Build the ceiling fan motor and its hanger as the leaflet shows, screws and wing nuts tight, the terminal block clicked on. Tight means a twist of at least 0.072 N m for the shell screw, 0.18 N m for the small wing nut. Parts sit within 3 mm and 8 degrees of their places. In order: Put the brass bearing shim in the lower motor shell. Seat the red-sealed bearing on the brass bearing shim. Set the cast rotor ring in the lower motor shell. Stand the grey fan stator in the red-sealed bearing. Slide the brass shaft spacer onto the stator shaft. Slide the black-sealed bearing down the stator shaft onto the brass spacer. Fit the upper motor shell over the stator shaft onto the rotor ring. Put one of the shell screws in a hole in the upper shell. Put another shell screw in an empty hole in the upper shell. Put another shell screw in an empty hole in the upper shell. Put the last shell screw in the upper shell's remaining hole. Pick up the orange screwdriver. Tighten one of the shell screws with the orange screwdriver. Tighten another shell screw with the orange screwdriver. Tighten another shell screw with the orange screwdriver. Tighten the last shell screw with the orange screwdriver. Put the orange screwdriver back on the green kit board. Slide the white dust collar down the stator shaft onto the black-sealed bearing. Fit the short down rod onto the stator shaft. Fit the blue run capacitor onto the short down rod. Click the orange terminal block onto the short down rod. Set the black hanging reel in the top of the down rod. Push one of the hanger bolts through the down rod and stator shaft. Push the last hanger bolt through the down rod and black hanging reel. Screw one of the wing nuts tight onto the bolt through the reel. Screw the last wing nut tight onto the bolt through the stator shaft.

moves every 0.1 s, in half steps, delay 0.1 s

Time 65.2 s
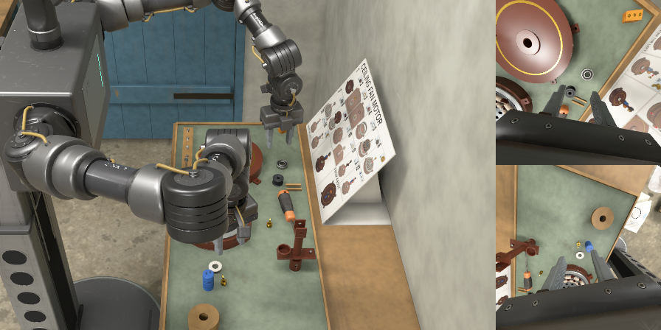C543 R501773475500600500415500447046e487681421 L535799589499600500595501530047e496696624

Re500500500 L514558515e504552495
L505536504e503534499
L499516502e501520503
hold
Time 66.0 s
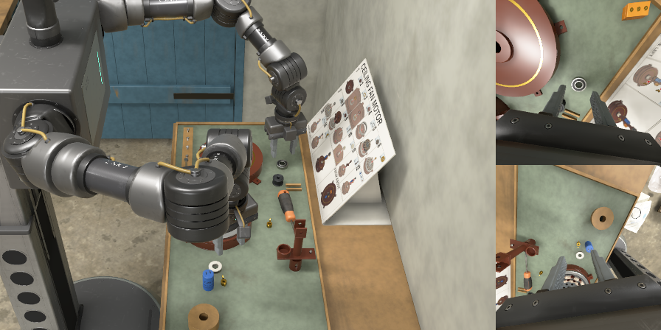C543 R501774475500600500415500447046e488680421 L537808591500600500595500530047e497705624

L500506500
L500514500
L503530499
L503540499
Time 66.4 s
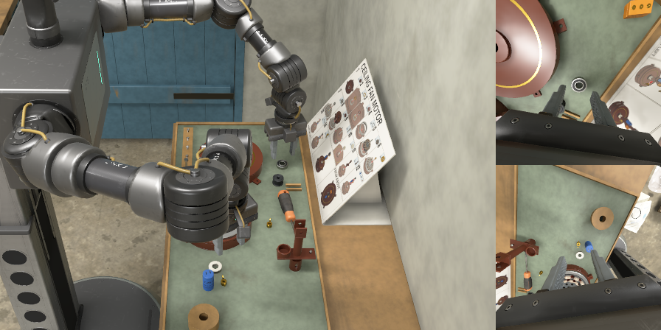C543 R501773475500600500415500447046e488680421 L538811591500600500595500530047e497707622

L500542500
L500536500
L500524500
L500512500
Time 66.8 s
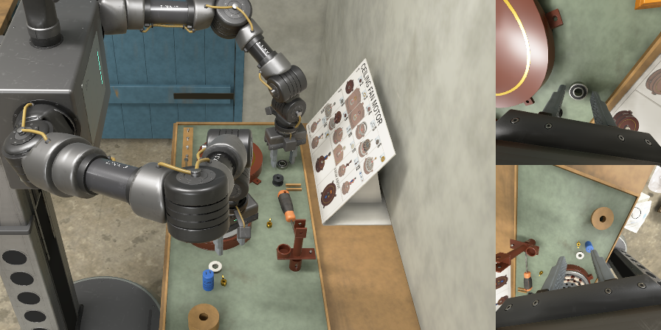C543 R501773475500600500415500447046e488680421 L538818591499600500595501530047e497713620

hold
L500500500
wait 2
L500500500500500500497
hold
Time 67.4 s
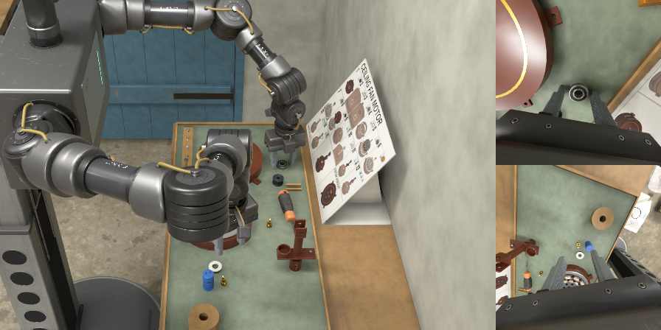C543 R501773475500600500415500447046e488680421 L538819591500600500595500530047e497713620

L500500500500500500497
hold
L500498500500500500497
hold
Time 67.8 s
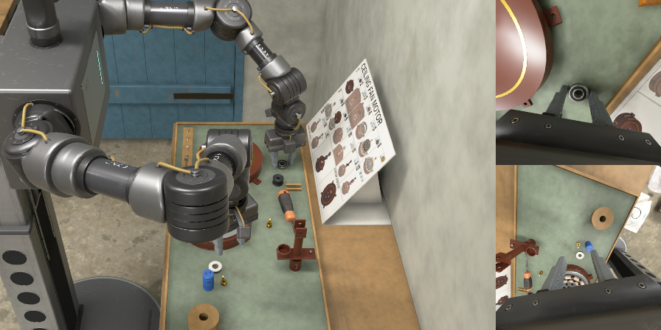C543 R501773475500600500415500447046e488680421 L538819591500600500595500530038e497713620

L500500500500500500497
hold
L500500500500500500497
hold
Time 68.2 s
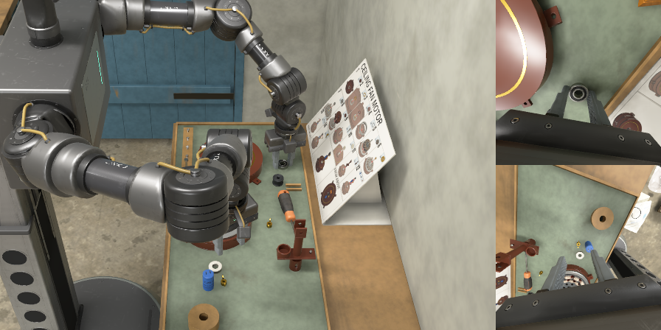C543 R501773475500600500415500447046e488680421 L538819591500600500595500530034e497713620

L500498500500500500497
hold
L498496499
L498490499
L498474499
L496454494
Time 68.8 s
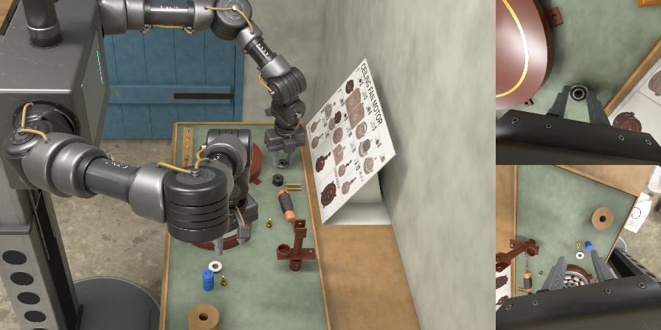C543 R501774475500600500415500447046e488680421 L538817591500600500595500530034e497711621

L487430483
L474410469
L461400452
L450402440
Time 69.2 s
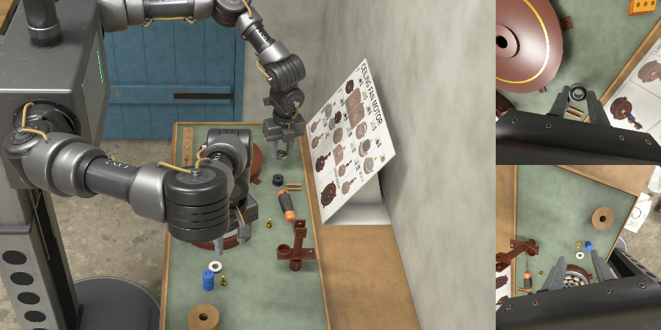C543 R501774475500600500415500447046e488680421 L534802587500600500595500530034e497699624

L441406428
L437414423
L433420415
L429426414
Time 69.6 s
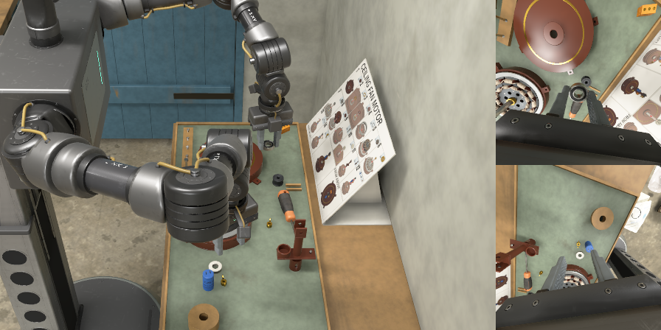C543 R501773475500600500415500447046e488680421 L522782571500600500595500530034e496687620

L426434411e497436436
L425440406e494430427
L423450406e494448420
L420464403500500500500
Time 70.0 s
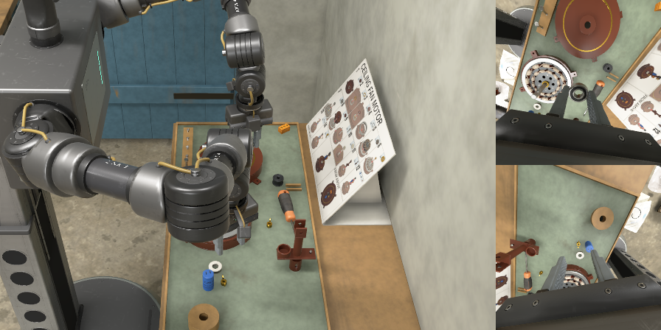C543 R501773475500600500415500447046e488680421 L507769553500600500595500530034e495674606

L427492413
L441524428
L461540452
L480536477
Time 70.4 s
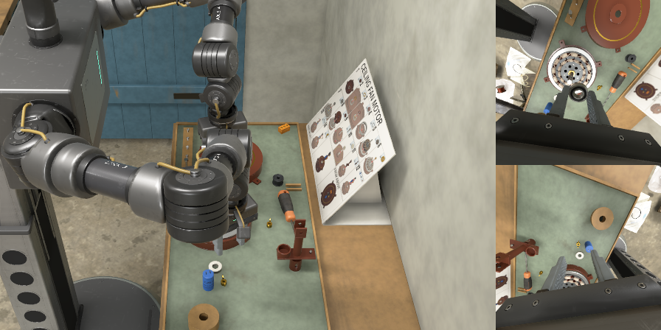C543 R501773475500600500415500447046e488680421 L492769536501600500595499530034e496677590

L494524494
hold
hold
hold
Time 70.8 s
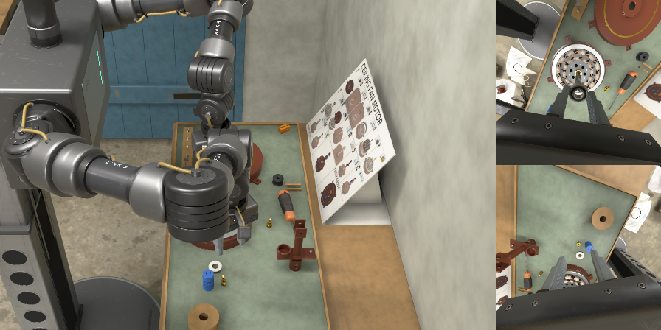C543 R501773475500600500415500447046e488680421 L491773534500600500595500530034e496679589

hold
hold
hold
hold
L500508500
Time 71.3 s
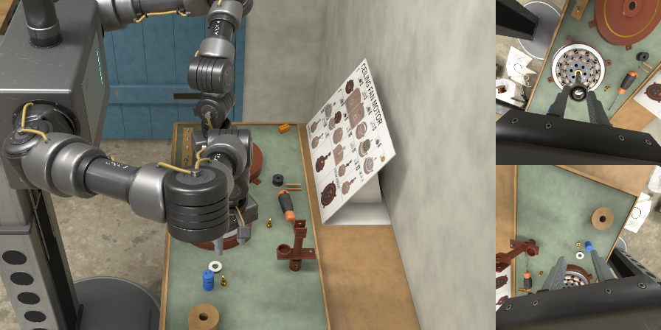C543 R501774475500600500415500447046e488680421 L491773534500600500595500530034e496679589

L501516498
L499528497
L501534498
L500536500
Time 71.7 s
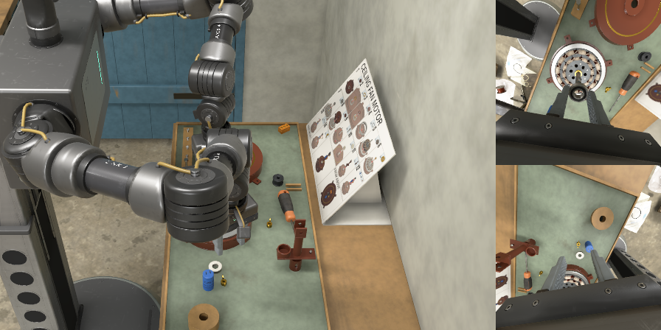C543 R501773475500600500415500447046e488680421 L491778533500600500595500530034e497683588

L500530500
L500522500
L498518499
L498520499
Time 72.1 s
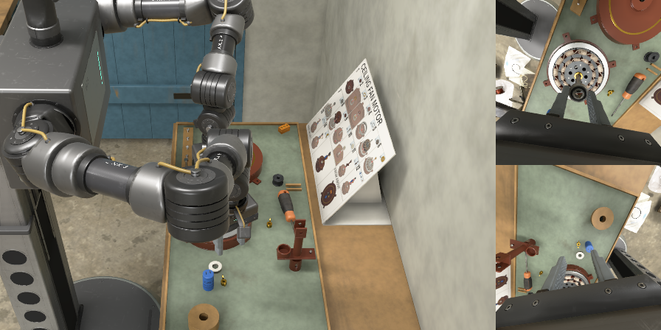C543 R501773475500600500415500447046e488680421 L491784533500600500595500530034e498688587

L500524500
L500538500
L500552500
L499560502
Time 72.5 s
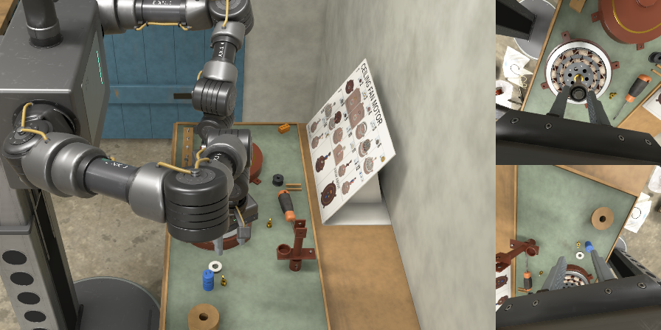C543 R501773475500600500415500447046e488680421 L491791533500600500595500530034e498694586

L500558500
L500550500
L500536500
L499520502
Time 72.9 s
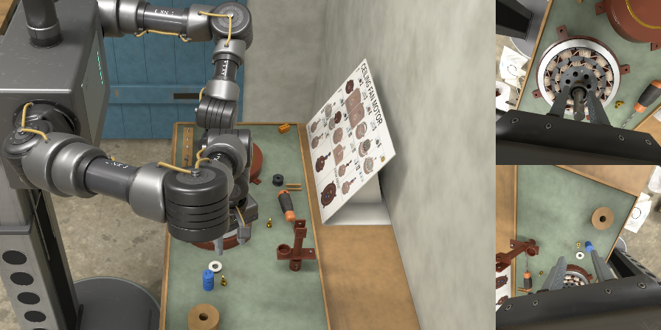C543 R501773475500600500415500447046e488680421 L491802533500600500595500530034e498702585

L500510500
hold
hold
hold
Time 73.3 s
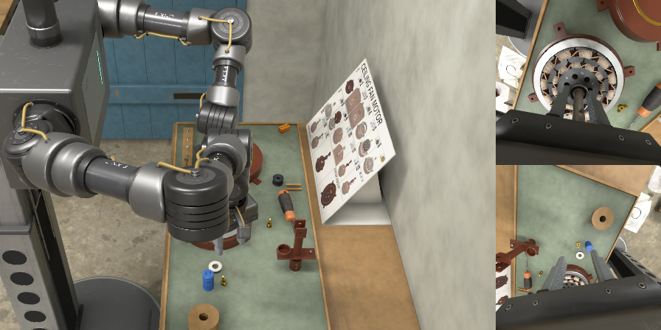C543 R501773475500600500415500447046e488680421 L491804533500600500595500530034e498703585

L499500502500500500528
hold
hold
hold
hold
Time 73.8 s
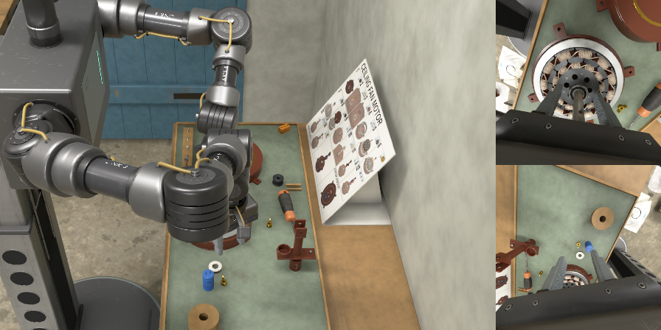C543 R501773475500600500415500447046e488680421 L491804534500600500595500530062e498704585

hold
L500492500
L500482500
L500462500
L500442500
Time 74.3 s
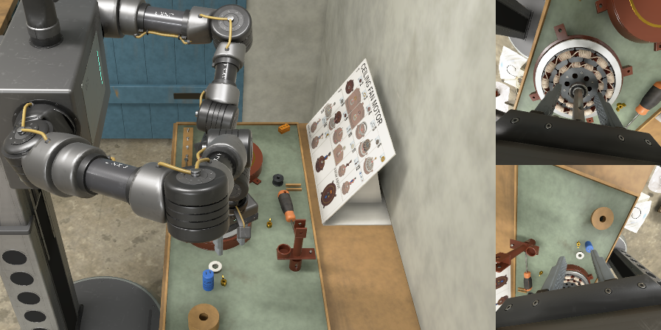C543 R501774475500600500415500447046e488680421 L491800534500600500595500530062e498700585

L499426502
L499420504500498500500
L501422515500494500500
L505432531502490501500
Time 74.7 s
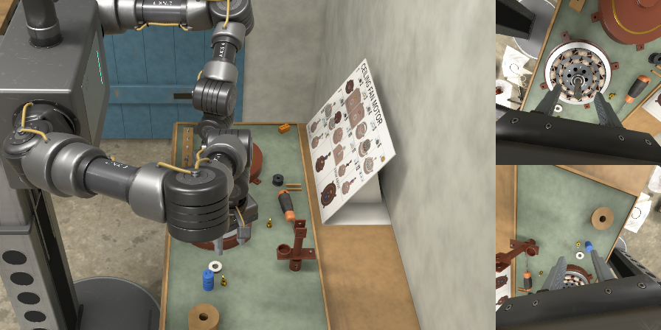C543 R501774475500600500415500447046e488680421 L491784535501600500595499532062e498688589

L507446555502486501500
L509466576499482502500
L512486599499476502500
L514504614500474500500e492496611
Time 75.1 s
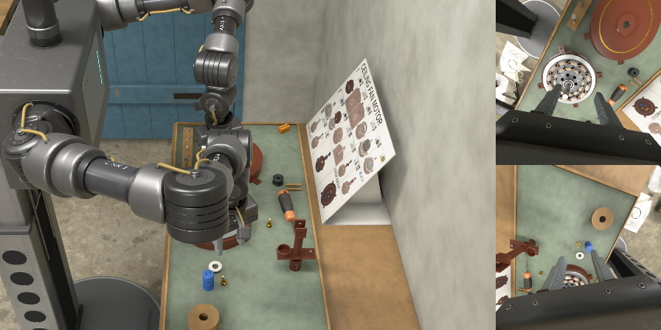C543 R501774475500600500415500447046e488680421 L493776550500600500590500544062e498683605

L515520623500474500500e485506613
L514532620500474500500
L513544616502472501500
L512558605501472503500
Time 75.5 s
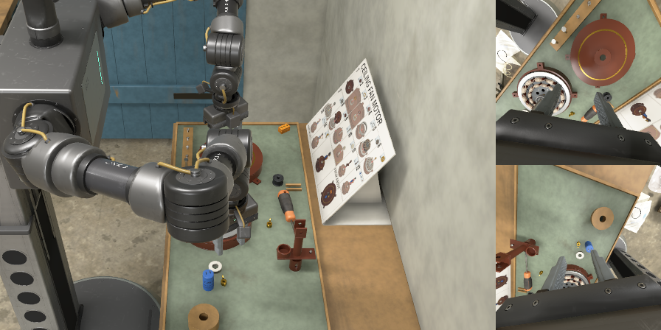C543 R501773475500600500415500447046e488680421 L496783575500600500579500561062e494687630

L512568588500476500500
L508574568500480500500
L505564544500486500500
L503544518501492498500
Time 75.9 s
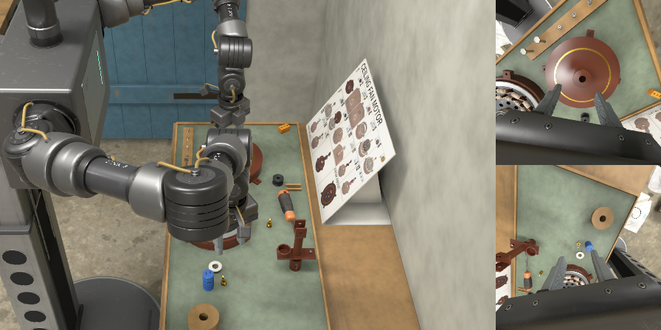C543 R501773475500600500415500447046e488680421 L498797590499600500569501573062e490698642

L501524504
hold
L500502500500500500500
hold
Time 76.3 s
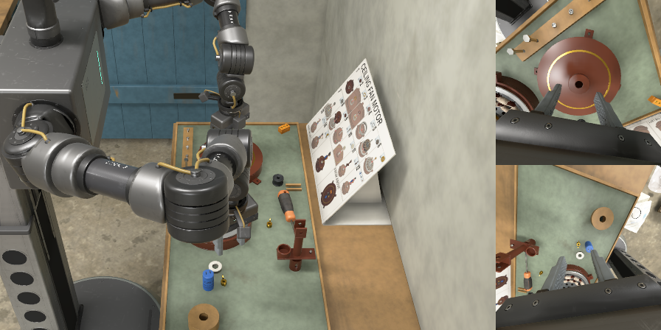C543 R501773475500600500415500447046e488680421 L499800591500600500568500573062e490701643

hold
L500498500
hold
hold
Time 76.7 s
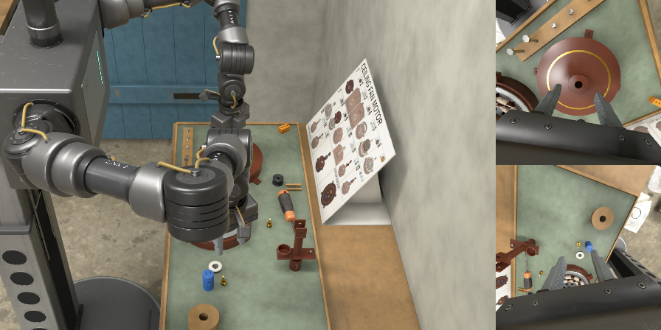C543 R501773475500600500415500447046e488680421 L499800591500600500568500574062e490701643

L500506500500498500500
L502516501
L502530501500496500500
L500540500
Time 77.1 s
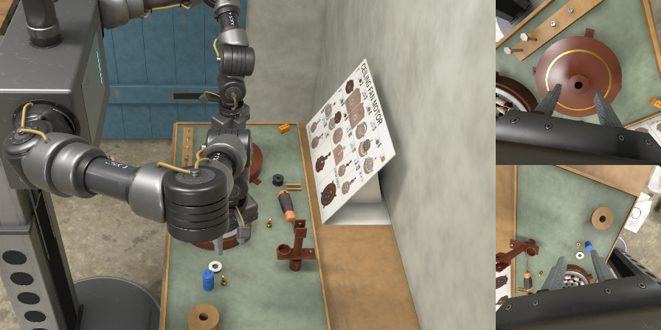C543 R501773475500600500415500447046e488680421 L499804591500600500566500575062e490703642

L500542500500498500500
L499534502
L499522502
L498512499
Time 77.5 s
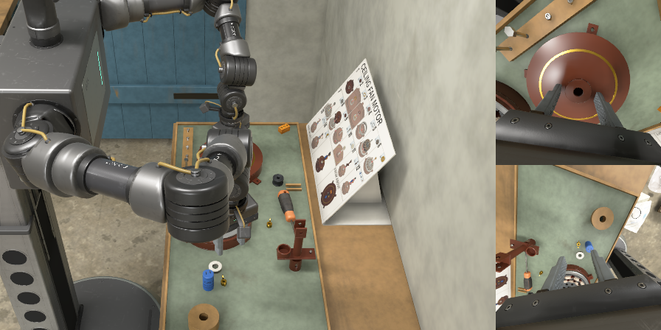C543 R501773475500600500415500447046e488680421 L499811591500600500566500575062e490709642

L500504500
hold
L500500500
hold
L500500500500500500495
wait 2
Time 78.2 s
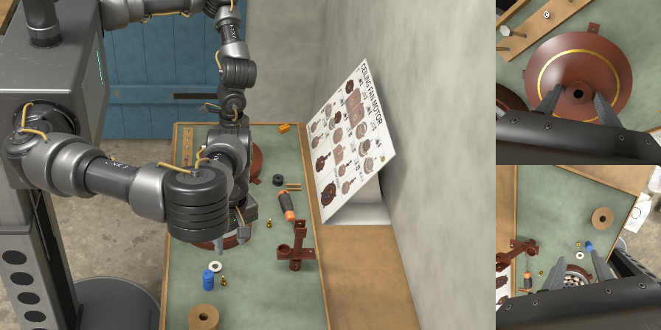C543 R501773475500600500415500447046e488680421 L499812591500600500566500575062e490709642

hold
L500500500500500500495
hold
L498500499500500500495
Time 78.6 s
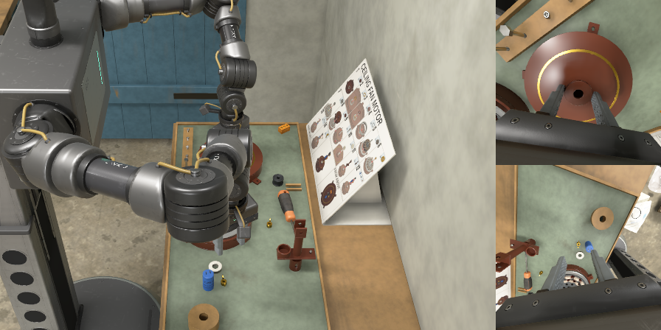C543 R501773475500600500415500447046e488680421 L499812591500600500566500575052e490709642

hold
L500498500500500500495
L500494500
L500486500
